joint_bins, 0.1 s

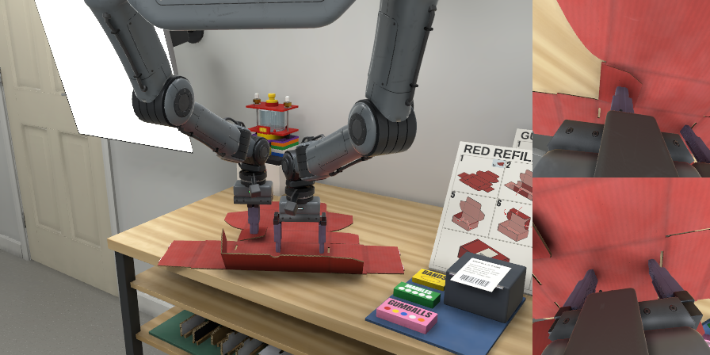R joints 7 -4 -27 62 0 -70 28, 405 -58 15, 0 0 -100, 0 -100 0, 94. L joints 23 -7 -24 42 -7 -66 30, 487 62 27, 0 0 -100, -2 -100 0, 0. Torso joints 685. Base. Camera -851 -106 588, 95 10 -30, 9 -100 -2

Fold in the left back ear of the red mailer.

128 128 128 128 128 128 128 255 128 128 128 128 128 128 128 0 128 128 128 128
